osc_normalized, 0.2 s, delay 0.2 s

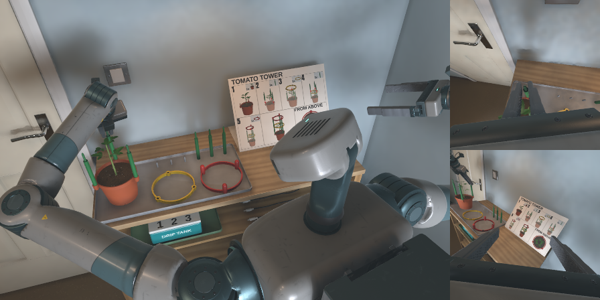R 356 -479 343, 86 34 -37, 39 -92 8, 128. L 783 302 235, 59 5 -80, 9 -100 0, 16. Base. Camera -229 316 881, 71 -32 -63, -44 -89 -5

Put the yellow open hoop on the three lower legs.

[0.000, 0.000, 0.000, 0.000, 0.000, 0.000, -1.00, -0.033, -0.053, 0.167, 0.000, 0.000, -0.007, 0.76, 0.000, 0.000, 0.000]
